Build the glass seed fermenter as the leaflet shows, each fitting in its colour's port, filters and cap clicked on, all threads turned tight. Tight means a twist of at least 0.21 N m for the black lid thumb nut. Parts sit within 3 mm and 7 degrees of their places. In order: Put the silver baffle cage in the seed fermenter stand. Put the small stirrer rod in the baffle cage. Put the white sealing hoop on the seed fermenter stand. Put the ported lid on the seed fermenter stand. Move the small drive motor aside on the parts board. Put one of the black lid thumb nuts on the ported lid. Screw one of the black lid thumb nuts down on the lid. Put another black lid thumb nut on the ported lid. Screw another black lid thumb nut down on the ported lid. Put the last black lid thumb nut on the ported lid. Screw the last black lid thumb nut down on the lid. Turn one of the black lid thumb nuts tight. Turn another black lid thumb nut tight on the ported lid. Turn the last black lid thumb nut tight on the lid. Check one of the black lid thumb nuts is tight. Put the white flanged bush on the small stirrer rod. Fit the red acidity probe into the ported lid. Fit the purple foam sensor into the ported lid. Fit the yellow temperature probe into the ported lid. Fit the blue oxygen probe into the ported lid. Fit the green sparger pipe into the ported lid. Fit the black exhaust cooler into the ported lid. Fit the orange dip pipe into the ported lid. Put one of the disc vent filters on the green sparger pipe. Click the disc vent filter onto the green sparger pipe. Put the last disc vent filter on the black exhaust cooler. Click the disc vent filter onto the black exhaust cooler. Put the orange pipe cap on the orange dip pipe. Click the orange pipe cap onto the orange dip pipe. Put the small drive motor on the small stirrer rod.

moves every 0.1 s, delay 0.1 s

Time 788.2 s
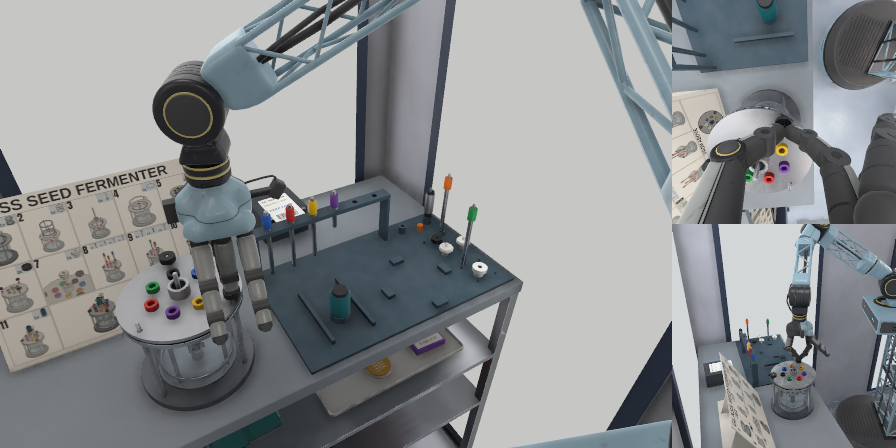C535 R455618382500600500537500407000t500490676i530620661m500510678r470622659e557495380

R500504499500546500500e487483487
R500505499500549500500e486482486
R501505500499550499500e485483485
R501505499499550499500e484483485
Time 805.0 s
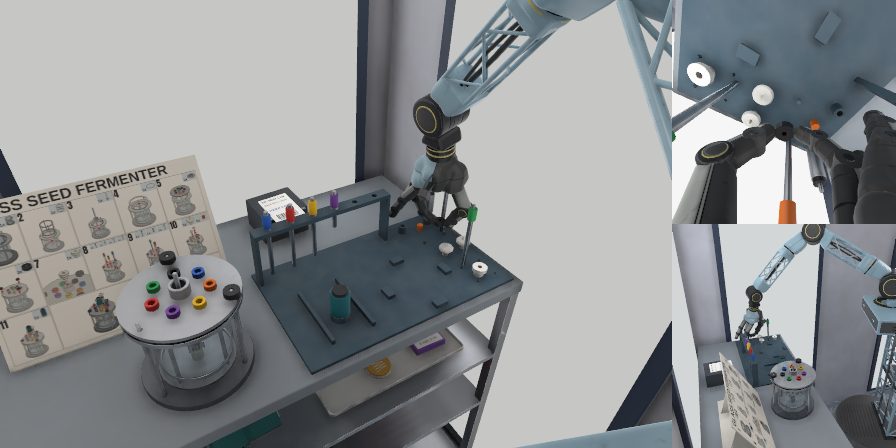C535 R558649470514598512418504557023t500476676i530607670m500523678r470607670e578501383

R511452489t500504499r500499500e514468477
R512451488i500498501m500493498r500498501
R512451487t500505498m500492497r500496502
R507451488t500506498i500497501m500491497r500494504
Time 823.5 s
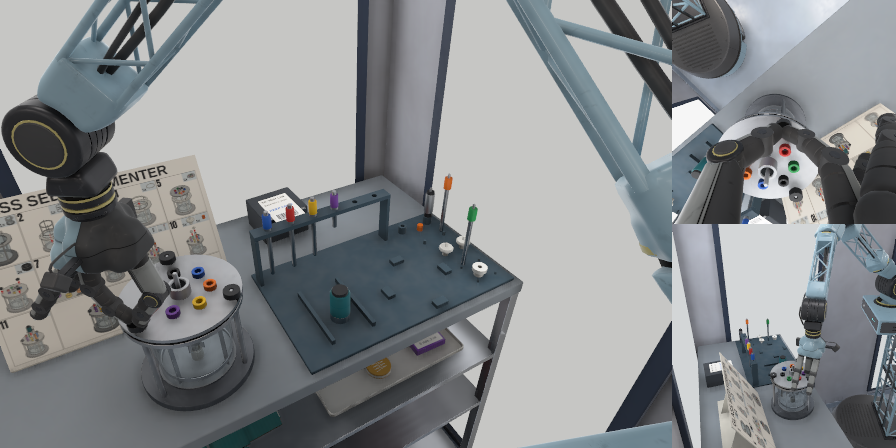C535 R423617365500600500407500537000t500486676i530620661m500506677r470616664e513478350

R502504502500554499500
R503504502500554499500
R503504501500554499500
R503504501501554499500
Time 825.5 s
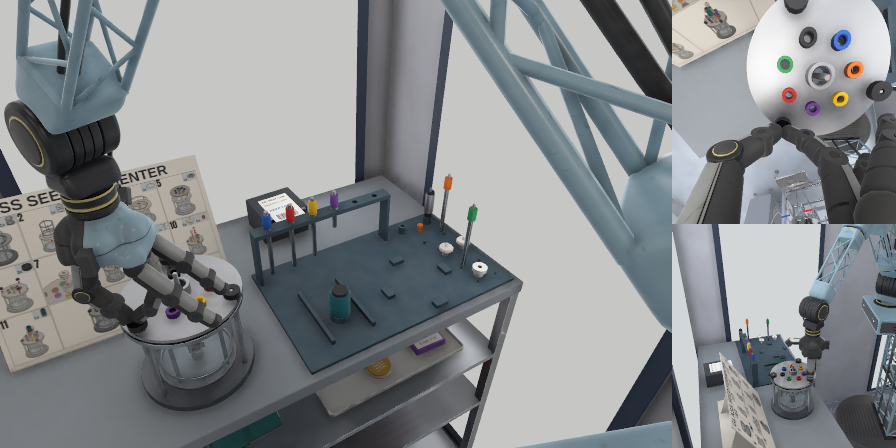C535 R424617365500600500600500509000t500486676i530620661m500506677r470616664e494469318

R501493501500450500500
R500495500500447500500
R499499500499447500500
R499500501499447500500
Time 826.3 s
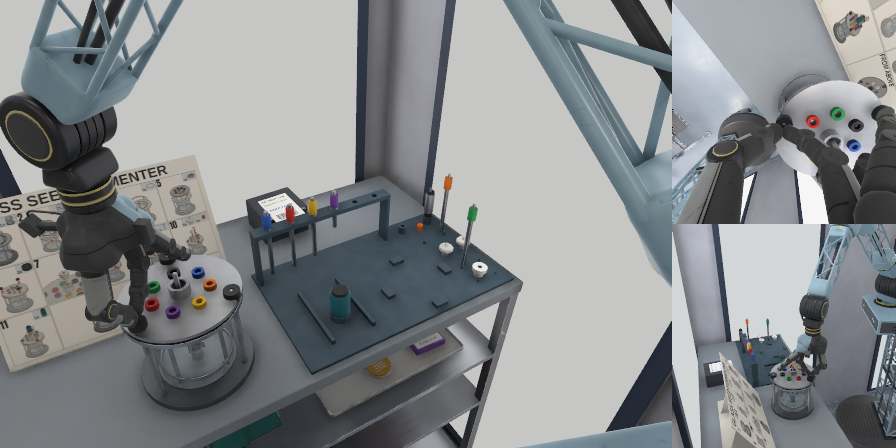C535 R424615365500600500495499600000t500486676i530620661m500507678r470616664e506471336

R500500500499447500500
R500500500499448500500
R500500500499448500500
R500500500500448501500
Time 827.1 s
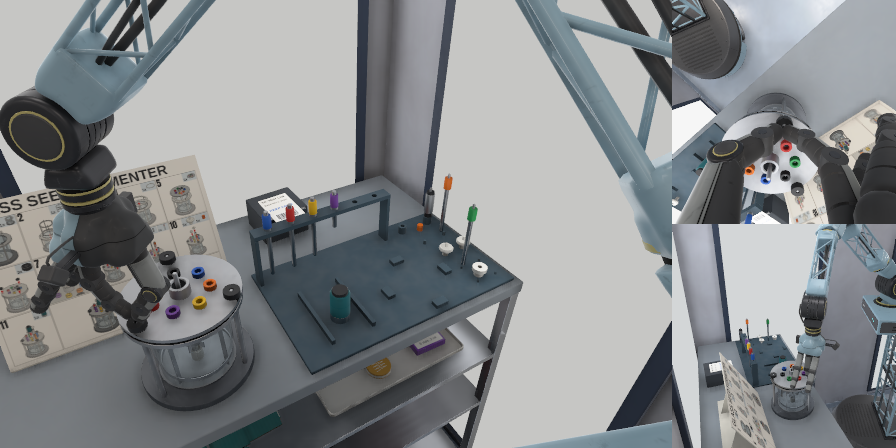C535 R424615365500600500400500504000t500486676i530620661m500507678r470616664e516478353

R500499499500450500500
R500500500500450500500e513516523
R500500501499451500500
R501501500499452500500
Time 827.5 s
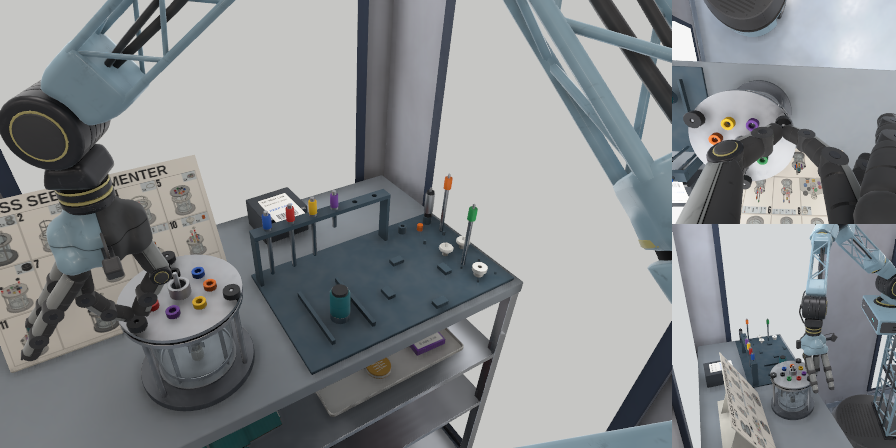C535 R424615365500600500417500445000t500486676i530620661m500507678r470616664e519482359

R501500499500452501500
R501500499500451501500
R501500500500451500500e510518518
R500500501500452500500
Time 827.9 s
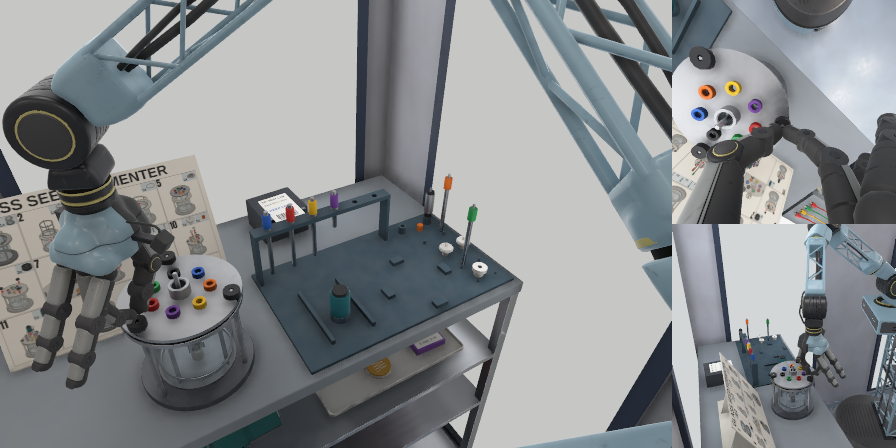C535 R424615365500600500479500402000t500487676i530620661m500507678r470616664e525490369

R500500500500452500500
R501502500500452501500e508520517
R501505500500453501500
R501507500500462500500
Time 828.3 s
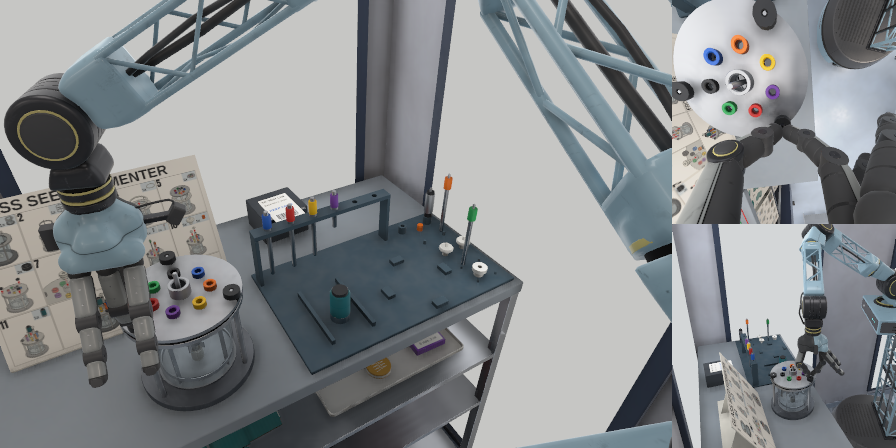C535 R424616365500600500545500411000t500487676i530620661m500507678r470616664e528498376

R500506499500494500500e499506503
R499505499500527500500e494494494
R500504499500544500500e491486488
R500504500500548499500e490484486
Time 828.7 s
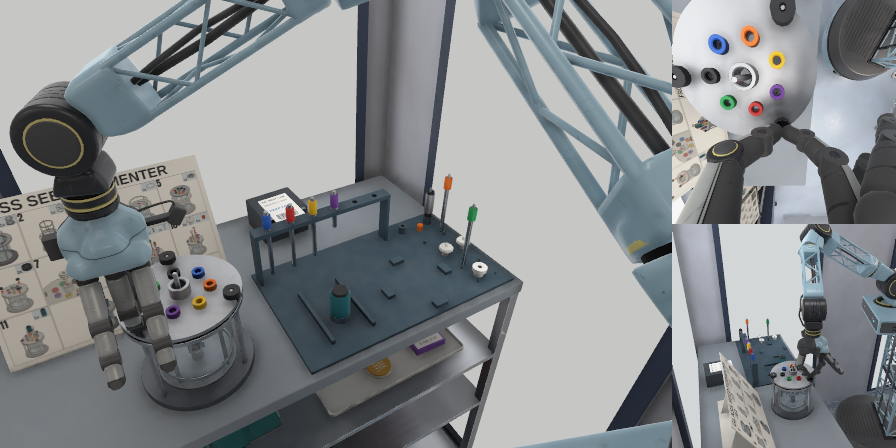C535 R424618365500600500536500407000t500486676i530620661m500506677r470616664e528499376

R500504500500548499500e490484485
R500504500500549500500e490484484
R500504500500549500500e490484483
R500504501500550499500e489484483
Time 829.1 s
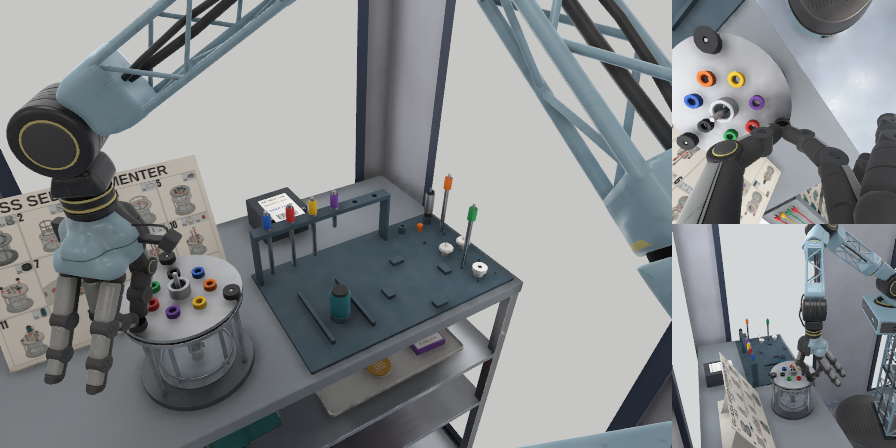C535 R424618365500600500471500404000t500486676i530620661m500506677r470616664e524492370

R501504501500550499500e488485482
R501504501500550499500e488485482
R501504501500550500500e488486481
R501504501500551500500e488486481
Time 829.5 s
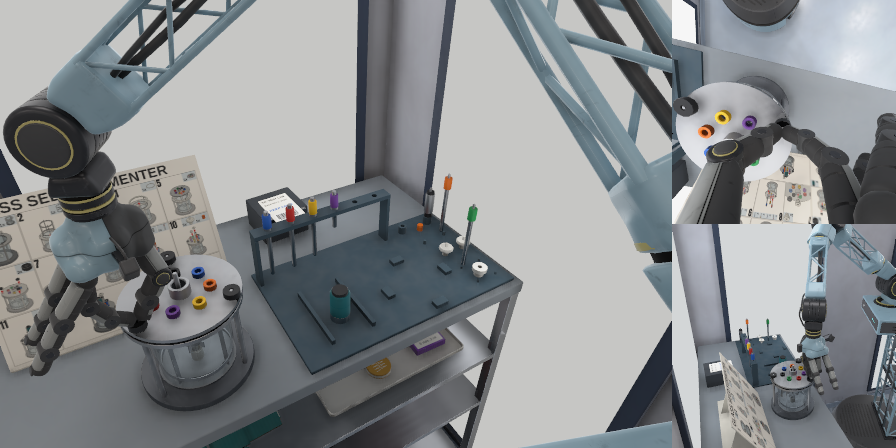C535 R423618365500600500417500445000t500486676i530620661m500506677r470616664e520486362

R501504501500552500500
R501504501500552499500
R501504502500552499500
R502504502500552499500
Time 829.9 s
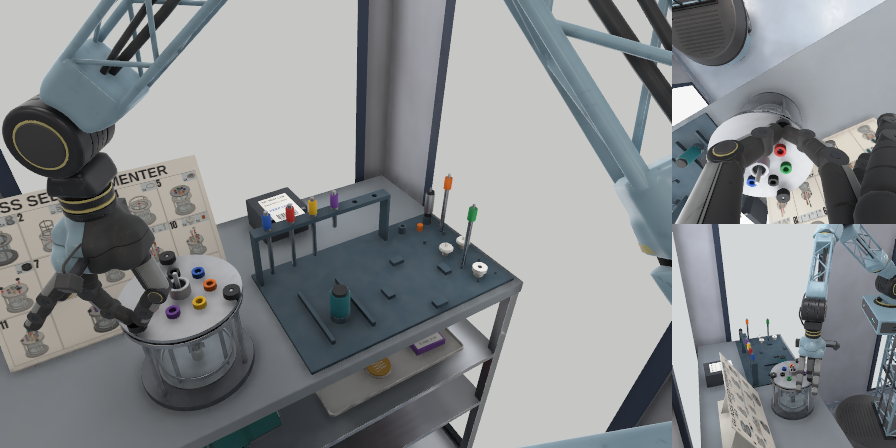C535 R423618365500600500402500522000t500486676i530620661m500506677r470616664e514478352

R503504502500553499500e487491481
R503504501500554499500e487492481
R502504501500554499500e487492480
R502504501500554499500e486492479
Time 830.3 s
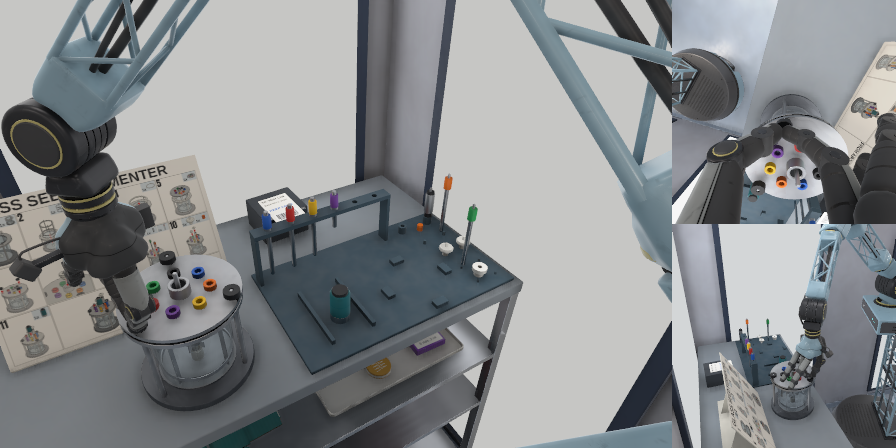C535 R423618365500600500435500576000t500486676i530620661m500506677r470616664e510475346

R503504501500554499500e486493479
R503505501501554499500e486494479
R504505500501554499500e486495479
R504504500500554499500e485495479
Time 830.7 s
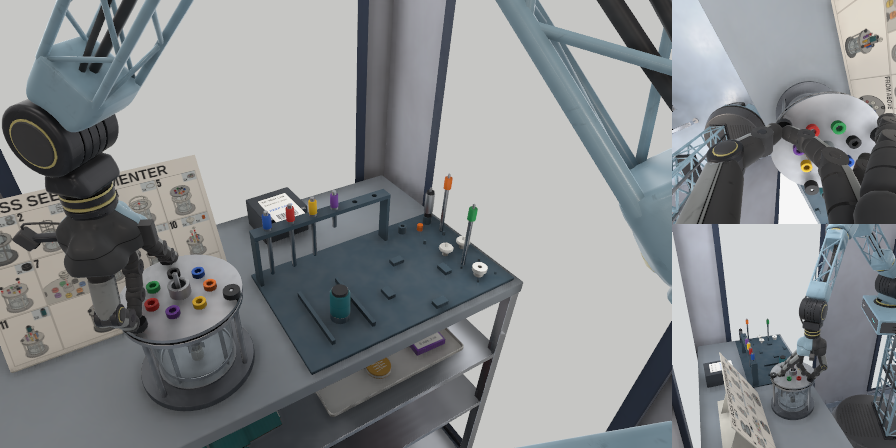C535 R423618366500600500504500600000t500486676i530620661m500506677r470616664e505472337

R503504500500554499500e485496479
R502504500500554499500
R501504500500554500500
R501504500500554500500
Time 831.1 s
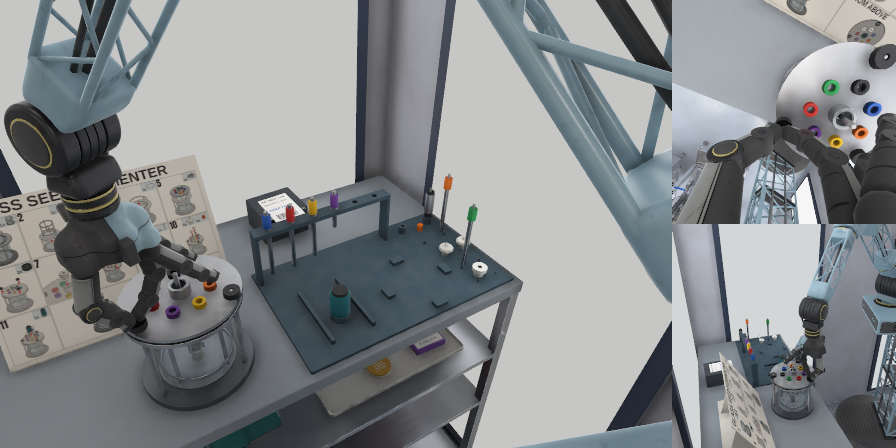C535 R424618365500600500571500571000t500486676i530620661m500505676r470616664e500470329

R501502500500554499500
R501501500500549499500
R501501500500531499500
hold
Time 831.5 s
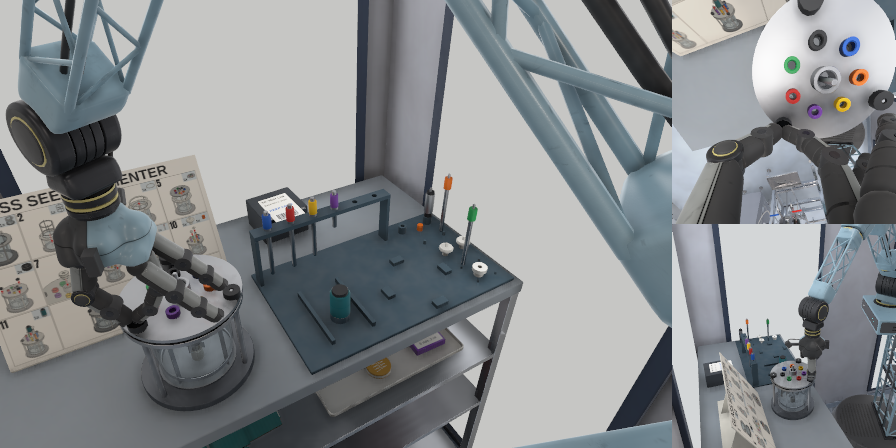C535 R424617365500600500600500507000t500486676i530620661m500506677r470616664e494469319

hold
R501501500500497500500
R501498500500480500500
R501494500500461500500
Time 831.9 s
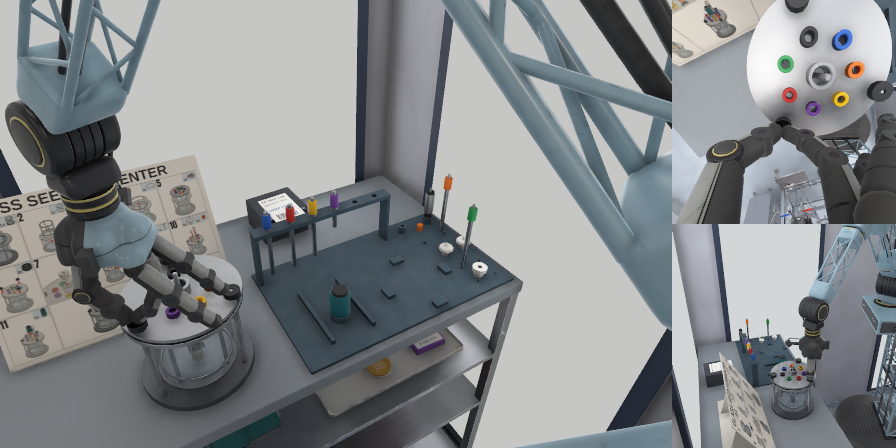C535 R424617365500600500600500509000t500486676i530620661m500506677r470616664e494469319

R500493501500450500500e517498519
R500495501500448501500
R500499501500447501500
R500500500500447500500
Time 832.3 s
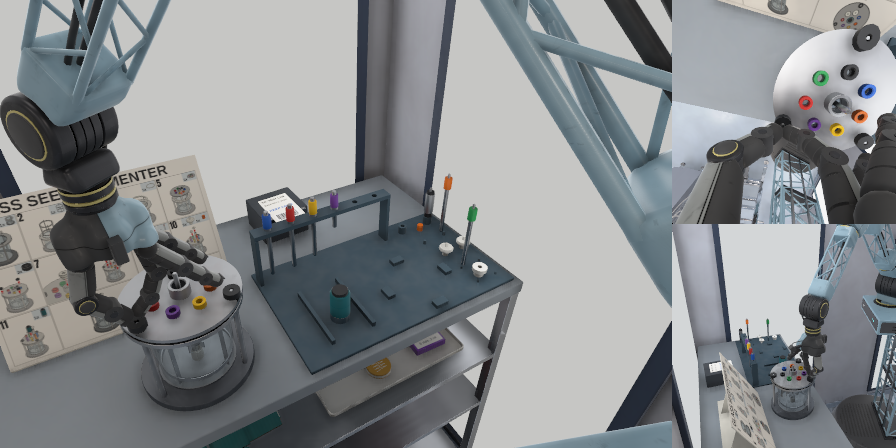C535 R424615366500600500564500577000t500486676i530620661m500507678r470616664e501469328

R500500500500448500500
R500500500499448500500
R500500500499448500500
R499499500499448501500e515506523
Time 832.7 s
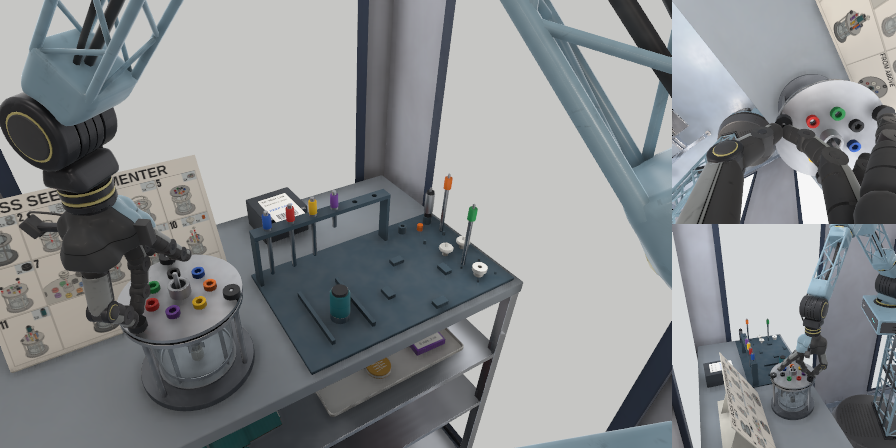C535 R424616365500600500504500600000t500486676i530620661m500507678r470616664e504470333

R499500499500447501500
R501500500500447500500
R501500500500448500500
R500499500499448500500e515510524
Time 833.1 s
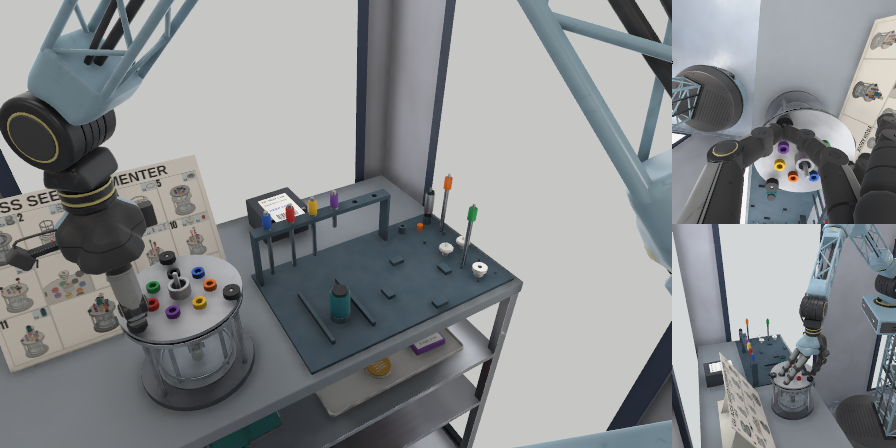C535 R424615365500600501428500570000t500486676i530620661m500507678r470616664e510473344

R500500499499448500500
R500500500500449500500
R500500499500450501500
R500500499499450501500e514514523
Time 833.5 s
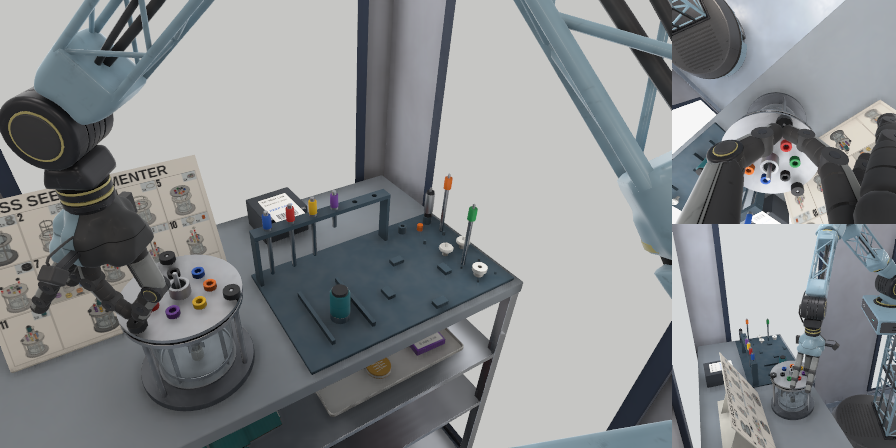C535 R424615365500600500401500513000t500486676i530620661m500507678r470616664e514477351

R501500500499449500500
R500501500500450500500
R499500499500451500500
R501500499500452500500e512516521
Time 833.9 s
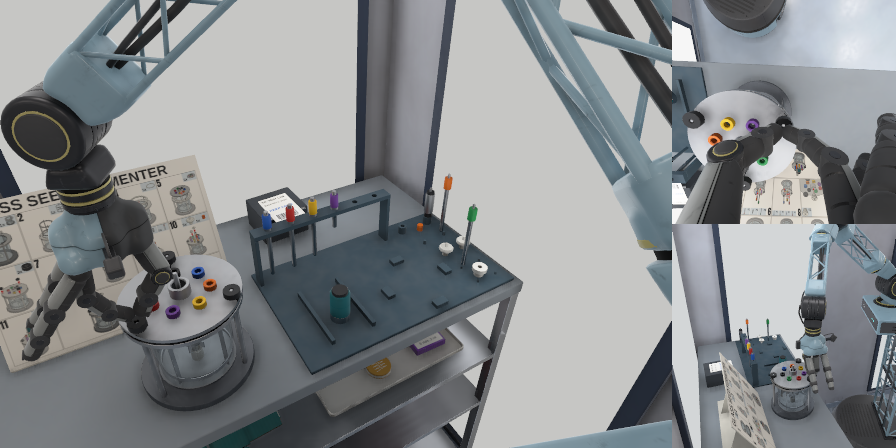C535 R424615365500600500417500445000t500486676i530620661m500507678r470616664e519482359

R501500500500452501500
R501500500500451501500
R500500500500451500500
R500500500500452500500e509519518
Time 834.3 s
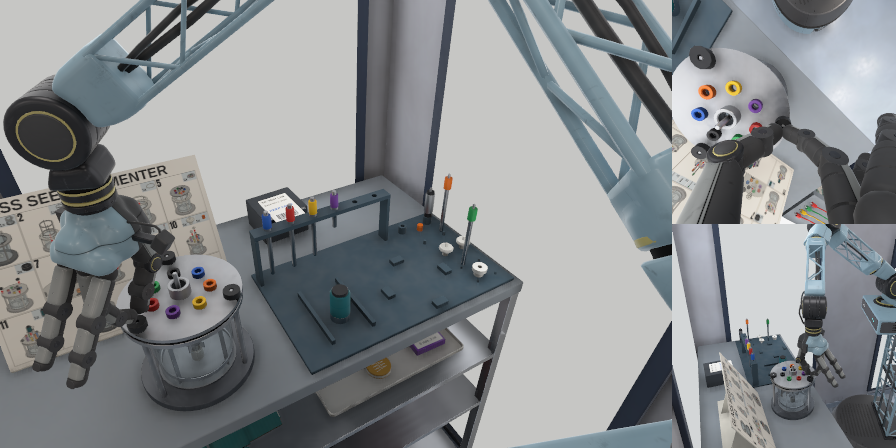C535 R424615365500600500471500404000t500486676i530620661m500507678r470616664e524489367

R501501501500452500500
R501502500500452501500
R501504500500453501500e507521516
R500506499500462500500e505520514
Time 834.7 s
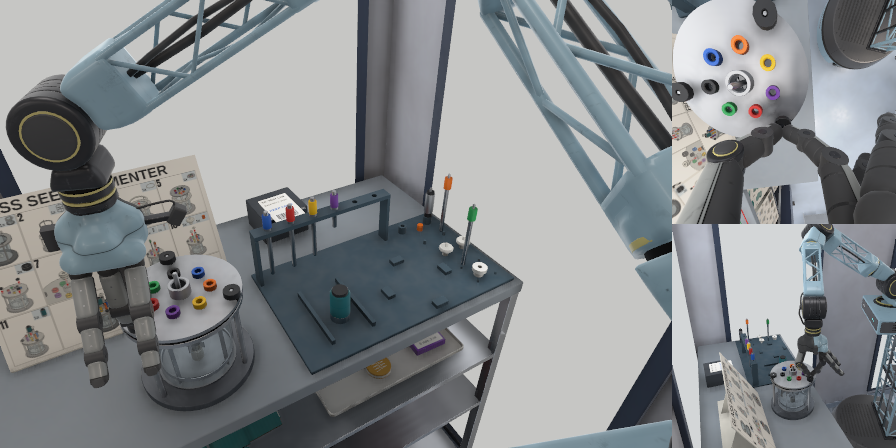C535 R424616365500600500538500407000t500486676i530620661m500507678r470616664e527496374

R500507500500494500500
R500505499500527500500
R500505499500544499500
R501505500500548499500e490485486
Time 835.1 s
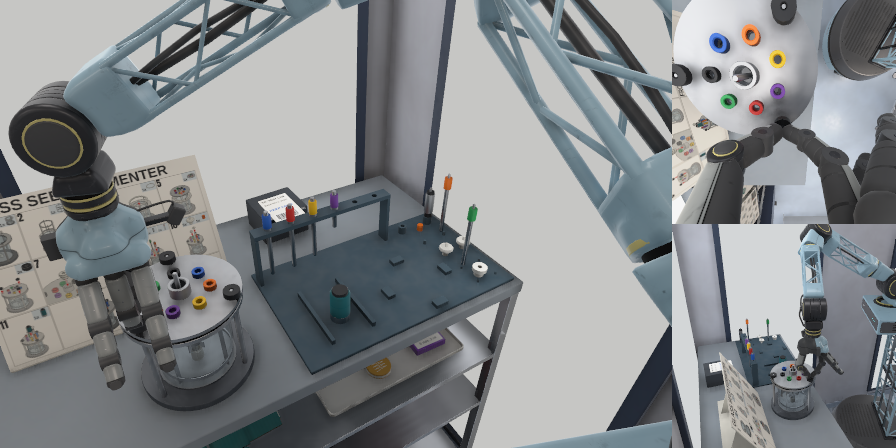C535 R424617365500600500529500404000t500487676i530620661m500507678r470616664e526497374

R501505500500549499500
R502505500499549499500
R501505500499550500500
R501505500499550500500e490486485
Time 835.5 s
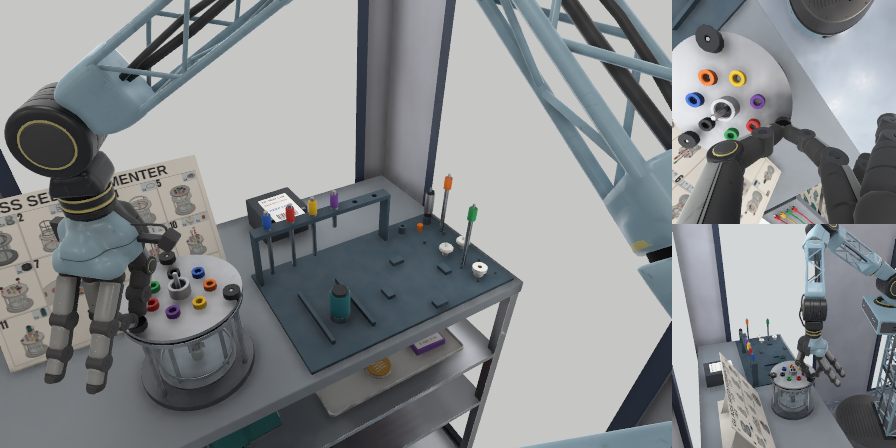C535 R423617365500600501471500404000t500487675i530620661m500507678r470616664e524492369

R501505499499550499500e489487485
R501505499499550499500e489488484
R501505499499551500500e488487482
R502505499500551500500e488487481
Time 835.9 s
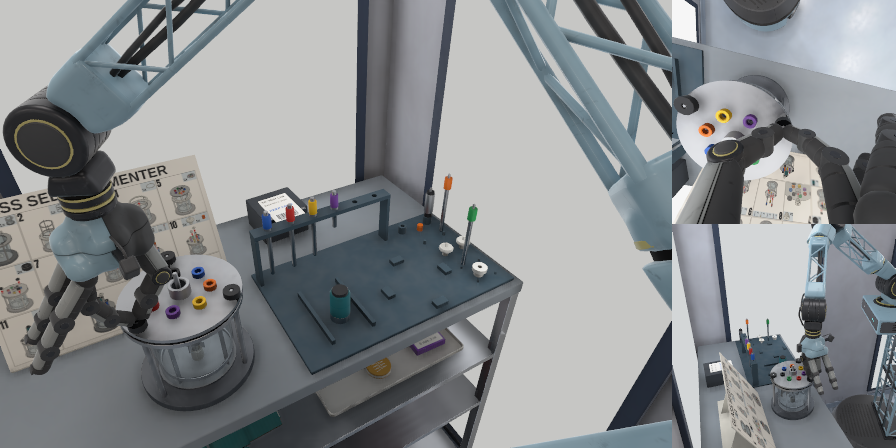C535 R423617365500600500412500452000t500488675i530620661m500508678r470616664e519484360

R502505499500552500500
R501505500499552500500
R501505500499552500500
R501506500499552499500
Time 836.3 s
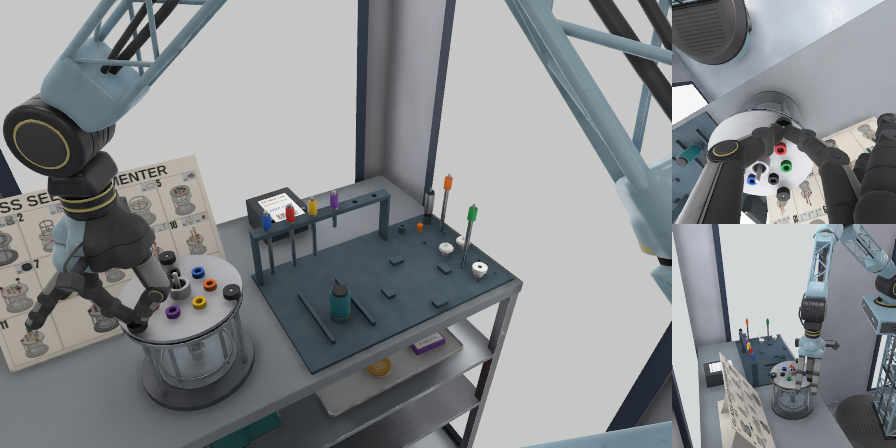C535 R423617366500600500401500512000t500488675i530620661m500508678r470616664e515479354

R501506499500554499500e486491480
R501506499500554500500
R502506499500554500500
R502506499500554500500
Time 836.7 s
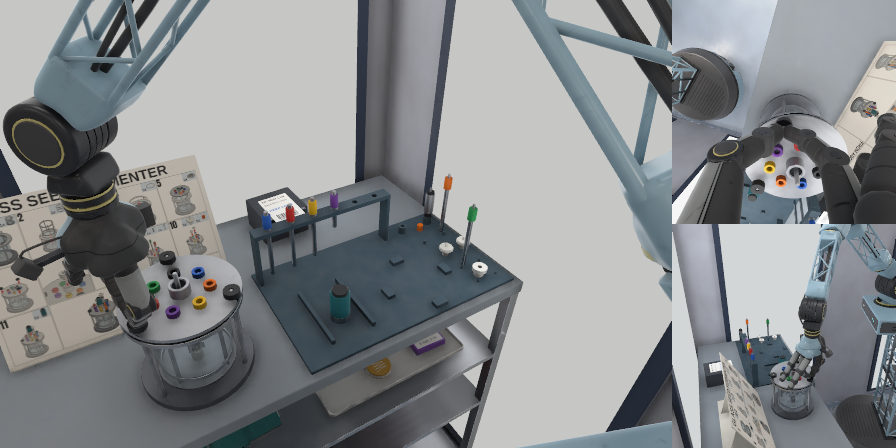C535 R424617366500600500435500576000t500488675i530620661m500508678r470616664e510475346

R502506500500554499500
R502506500500554499500
R502506500500555499500e485496480
R502506499501555499500e485497481
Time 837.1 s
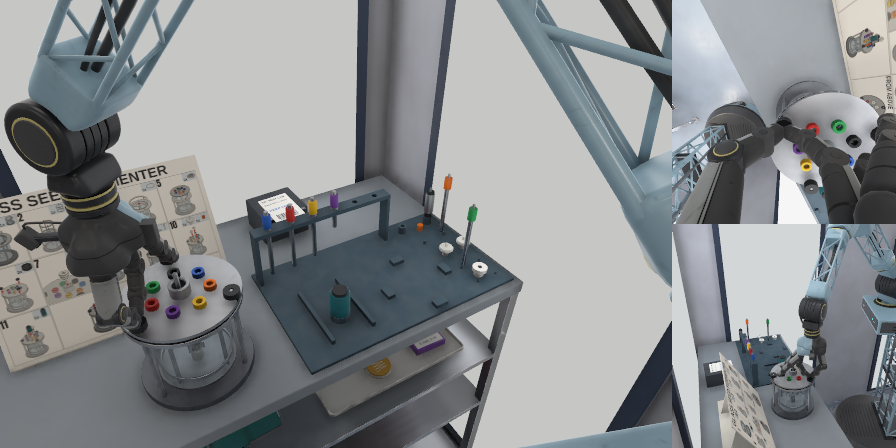C535 R424617366500600499503501600000t500488675i530620661m500508678r470616664e505472337

R502506499501554499500
R501506499500554499500
R501506500500554499500
R501505500500554499500
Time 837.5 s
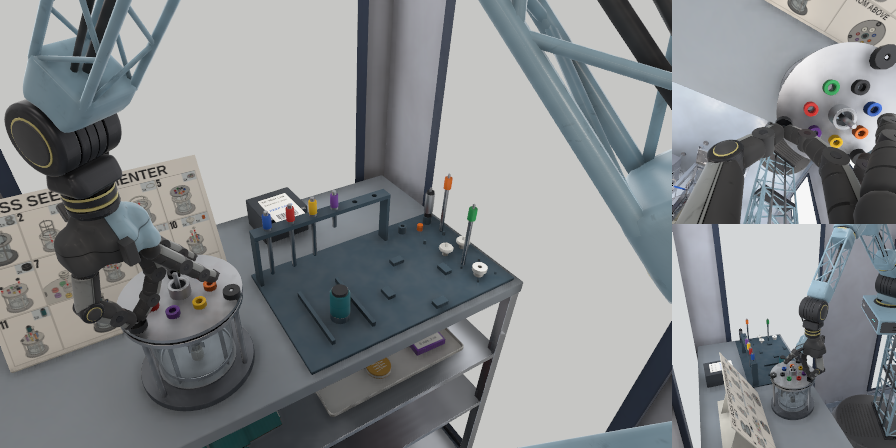C535 R424617365500600499570501571000t500488675i530620661m500508678r470616664e500470329

R501504500501554499500
R501503500501550499500
R501502500501532499500
hold
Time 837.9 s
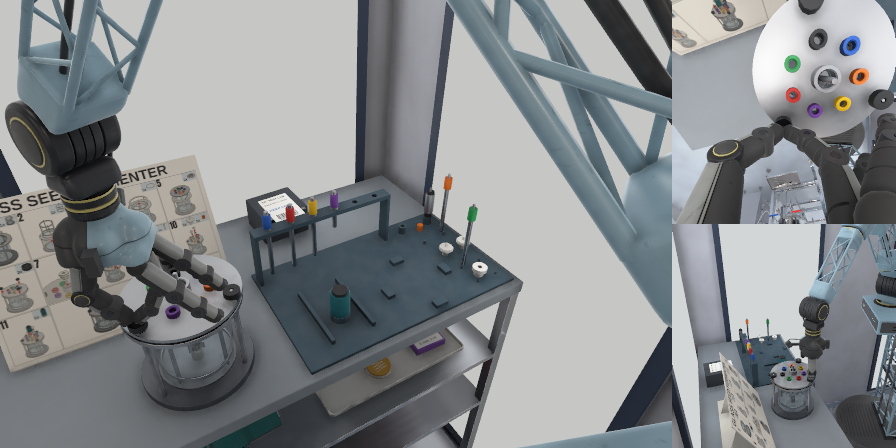C535 R424617365499600500600501509000t500488675i530620661m500508678r470616664e495469320

hold
R501502501500498500500
R501499502500481500500
R501495502500461500500e513499517
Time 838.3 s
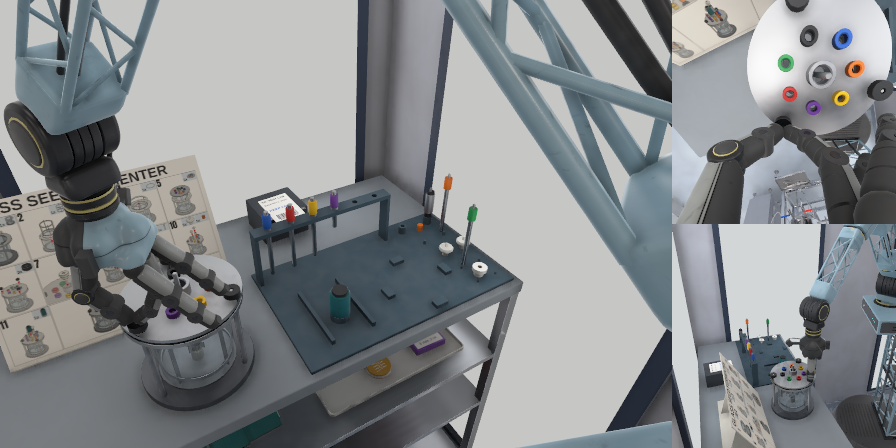C535 R424617365500600500599500515000t500487676i530620661m500508678r470616664e495469319

R500494501500450500500e516499521
R500495501500448500500
R500498500500447500500
R499500500499447500500
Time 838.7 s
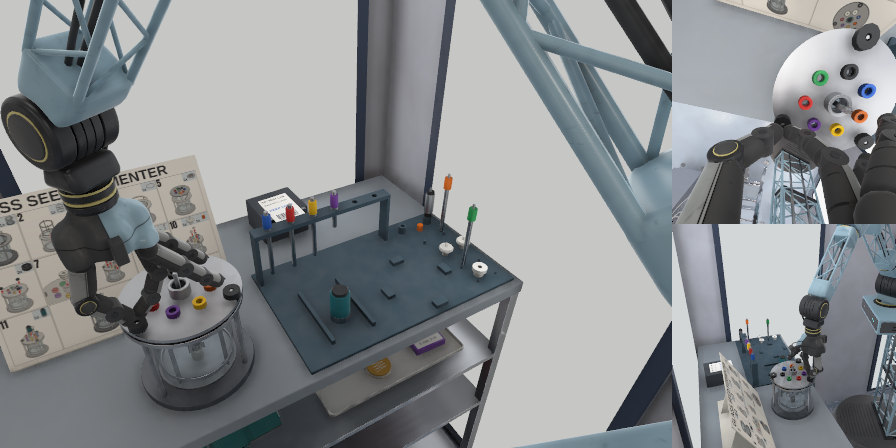C535 R424616365500600501564499577000t500487676i530620661m500508678r470616664e500469327

R500500500499447500500
R500500500499448501500
R500500500500448501500
R500500500500448501500e515506523
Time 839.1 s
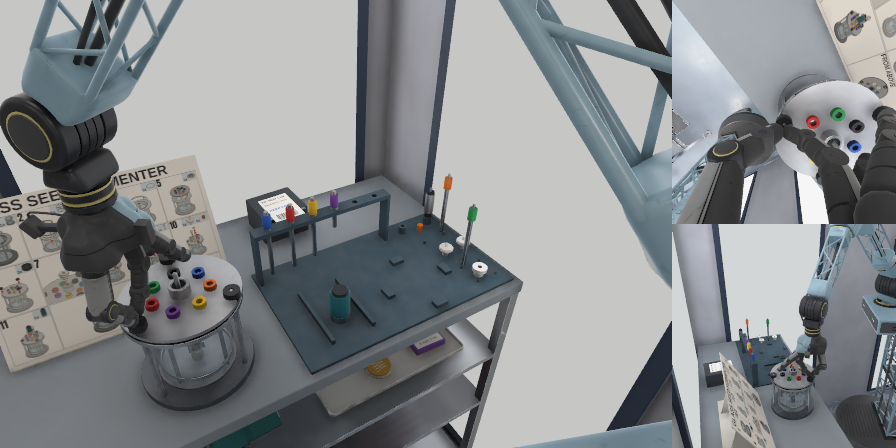C535 R424616365500600500504500600000t500487676i530620661m500508678r470616664e504470333

R500500500500447500500
R500500500499447500500
R500500499499448500500
R500500499500448501500
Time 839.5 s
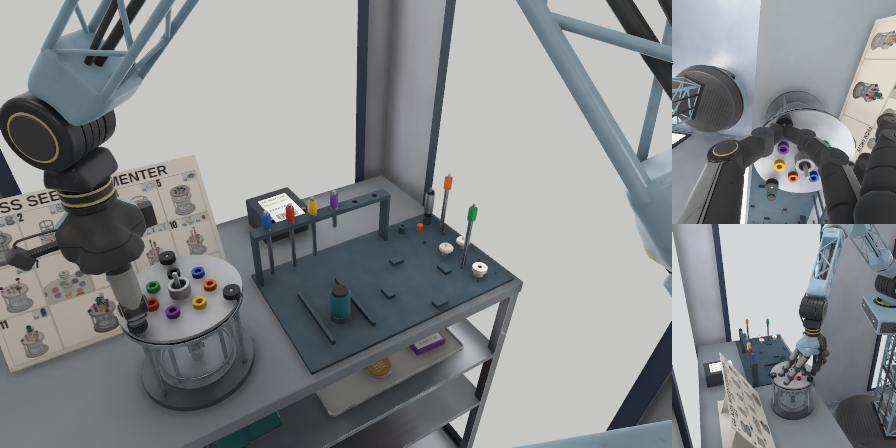C535 R424616365500600500435500576000t500487676i530620661m500508678r470616664e509473342

R500500500500448501500
R500499500500449500500e514512523
R500500500500450500500
R501501500500450500500
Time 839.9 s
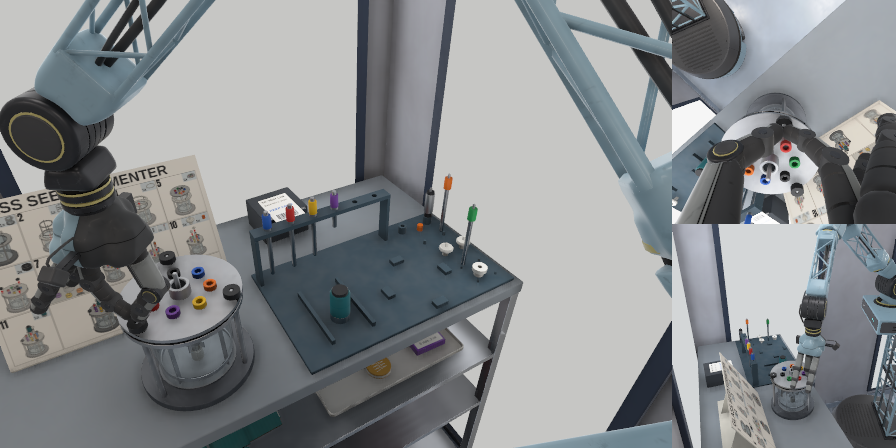C535 R424616365500600500400500504000t500487676i530620661m500508678r470616664e516478353

R501500499500450500500
R500500499500450500500
R500500500499451500500
R500500500499451500500e512518522
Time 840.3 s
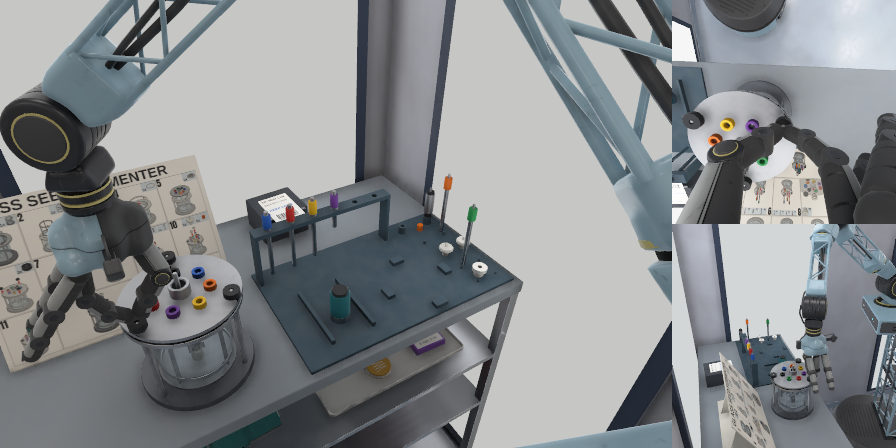C535 R424616365500600500417500445000t500487676i530620661m500508678r470616664e519482359

R500500500500451501500
R501500500500452501500
R501500500500452500500e510518518
R500500500500452500500
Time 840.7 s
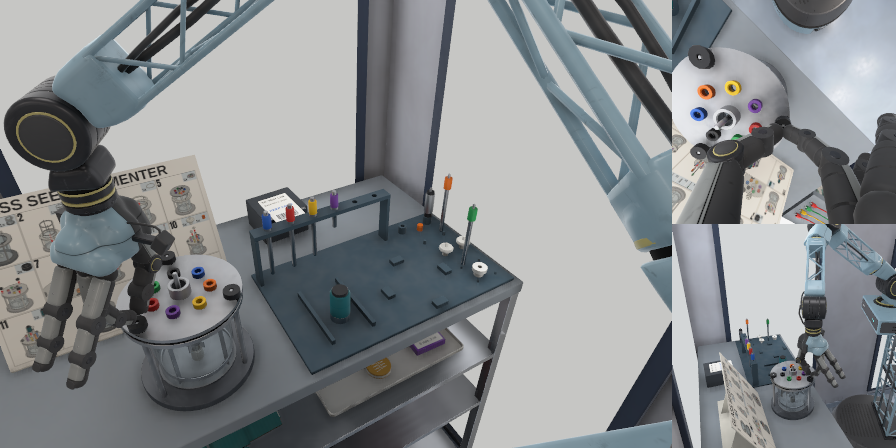C535 R424616365500600500471500404000t500487676i530620661m500508678r470616664e524489367

R501501500500452500500
R501502500500452501500e508519517
R501504500500453501500
R500506500500461500500
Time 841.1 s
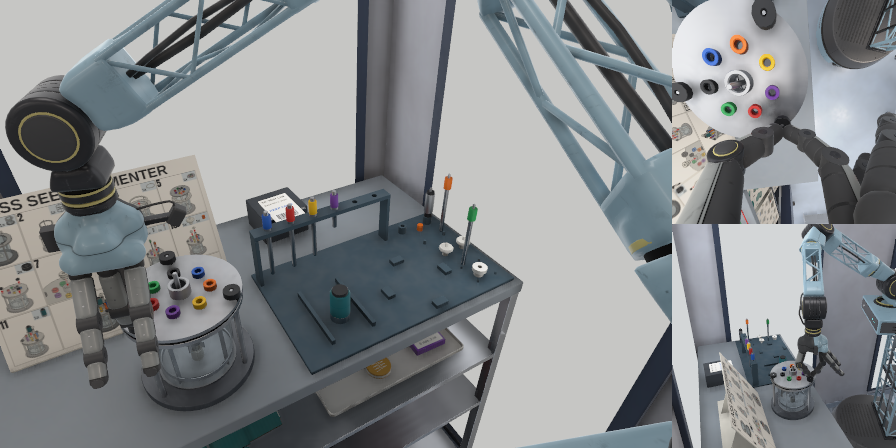C535 R424616365500600500545500411000t500487676i530620661m500508678r470616664e528498376

R500507499500494500500e499507503
R500506499500527500500e495494494
R501505499500545500500e492486488
R501505500500548499500e490484486
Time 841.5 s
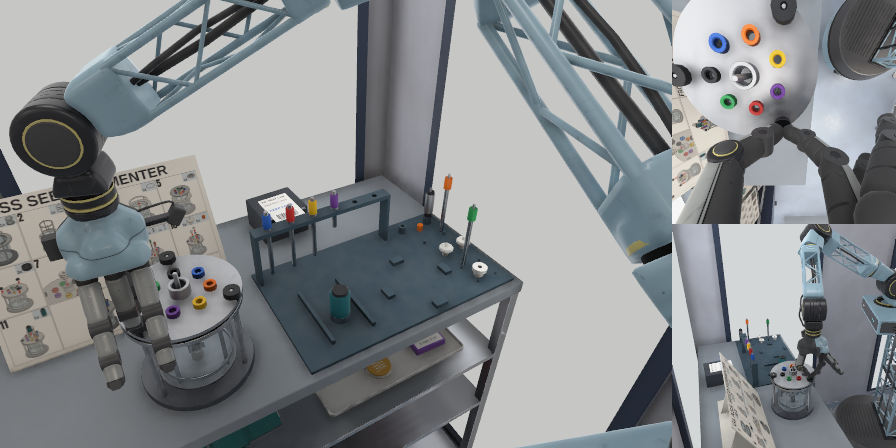C535 R424618365499600500529500404000t500487675i530620661m500508678r470616664e527497375

R501505500500548499500e490485485
R501505500499549499500e489485485
R501505500499550499500e489485484
R501505500499550499500e489485484
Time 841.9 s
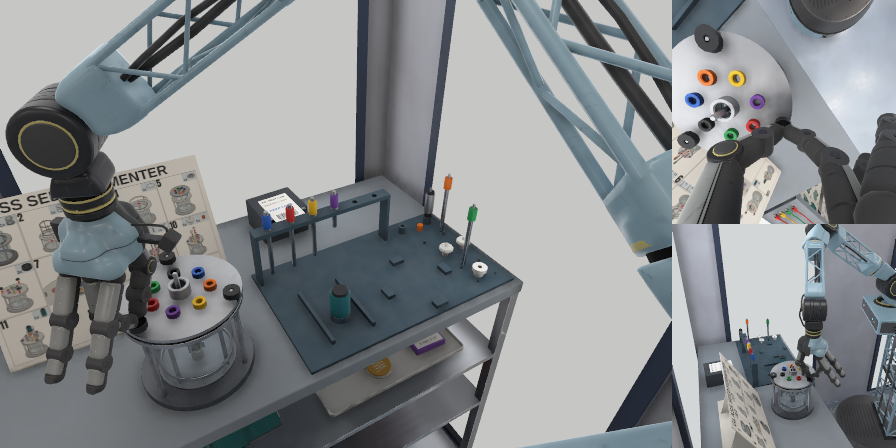C535 R423618365500600500463500407000t500488675i530620661m500508678r470616664e523490368

R501505499500550500500e489486483
R502505499500550500500
R502505499499550500500
R502505500499551499500
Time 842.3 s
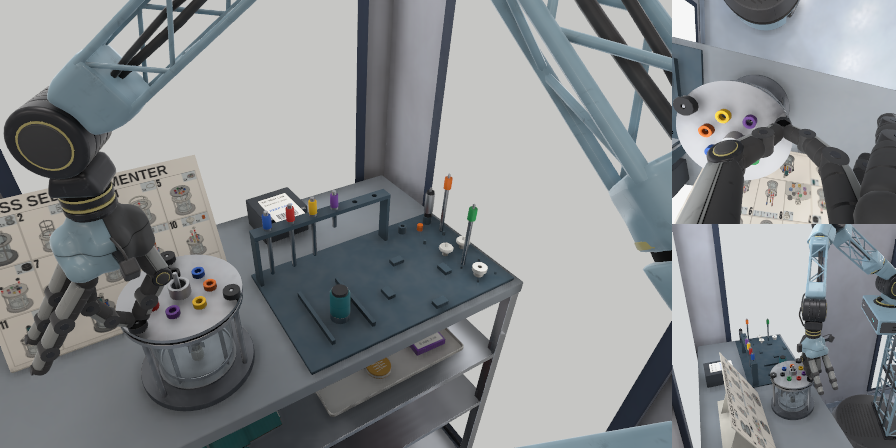C535 R423618365500600501417500445000t500488675i530620661m500508678r470616664e520485362

R502506500499552499500
R501505500500552500500
R502505499500552500500e488490482
R502506499500553500500
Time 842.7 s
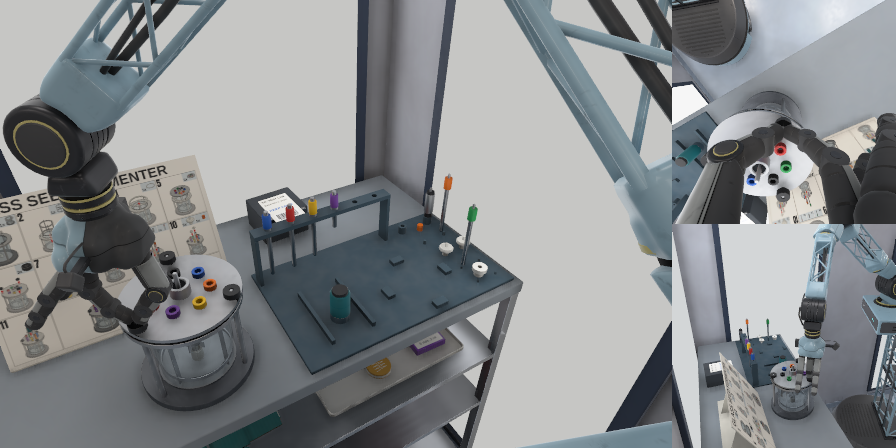C535 R423618365500600500402500521000t500488675i530620661m500508678r470616664e514478352

R502506500499553499500
R501506500500554499500
R501506500500554499500
R502506499500554500500
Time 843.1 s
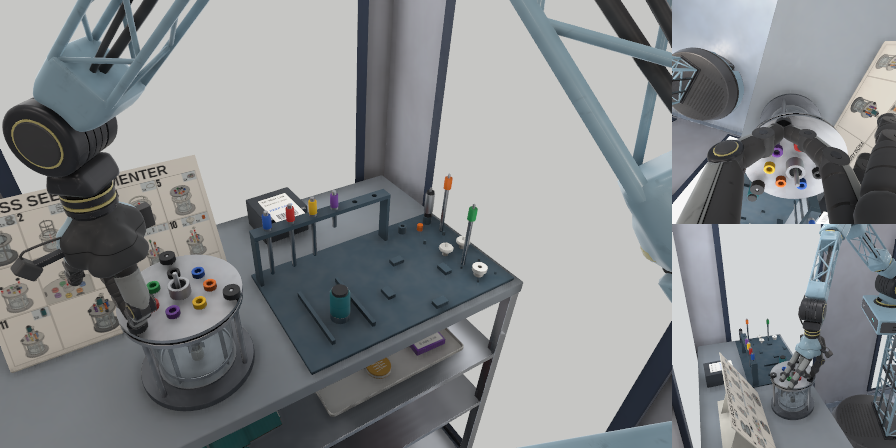C535 R423618366500600500435500576000t500488675i530620661m500508678r470616664e510475346

R502506499500554500500e487494481
R502506499500554499500
R502506499500554499500
R502506499500554499500
